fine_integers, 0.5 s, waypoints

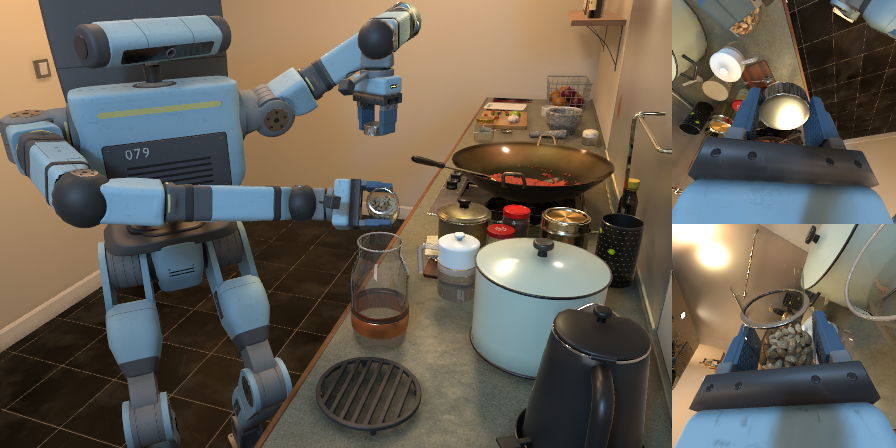R 569 354 248, 54 84 0, 48 -31 -82, 63. L 448 398 379, 0 0 -100, -96 -26 0, 52. Camera 1445 -132 640, -84 36 -40, 41 91 -3
56902,35383,24751,-16472,-276,-9165,6254,44768,39814,37938,-24971,19055,-36,5188

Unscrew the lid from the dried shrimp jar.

57235,35127,24695,-16292,615,-8343,5288,44756,39816,37950,-24970,19054,-39,4203
